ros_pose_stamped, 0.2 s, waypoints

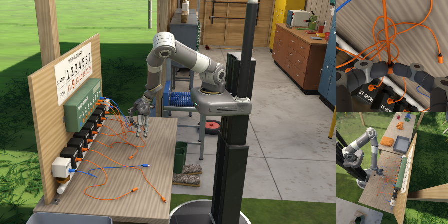R 500 -132 158, 45 -11 -89, -45 83 -33, 6, tips 0 -18 158, 30 107 170, 0 12 160, -30 107 170. Base. Camera 589 1739 1005, -15 -91 -38, -99 15 3
pose: {position: {x: 0.4998, y: -0.1320, z: 0.1577}, orientation: {x: -0.266, y: 0.934, z: -0.117, w: 0.207}}
gripper: {position: 0.0060}
thumb: {thumb_x: 0.0000, thumb_y: -0.0177, thumb_z: 0.1584}
index: {index_x: 0.0303, index_y: 0.1073, index_z: 0.1699}
middle: {middle_x: 0.0000, middle_y: 0.0115, middle_z: 0.1604}
ring: {ring_x: -0.0303, ring_y: 0.1072, ring_z: 0.1696}
base: {forward: 0.0000, left: 0.0000, turn_left: 0.000}

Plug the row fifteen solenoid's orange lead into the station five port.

pose: {position: {x: 0.5320, y: -0.1321, z: 0.1860}, orientation: {x: -0.184, y: 0.939, z: -0.198, w: 0.212}}
gripper: {position: 0.0000}
thumb: {thumb_x: 0.0000, thumb_y: -0.0073, thumb_z: 0.1524}
index: {index_x: 0.0303, index_y: 0.1084, index_z: 0.1689}
middle: {middle_x: 0.0000, middle_y: -0.0050, middle_z: 0.1504}
ring: {ring_x: -0.0303, ring_y: 0.1092, ring_z: 0.1687}
base: {forward: 0.0001, left: 0.0000, turn_left: 0.000}
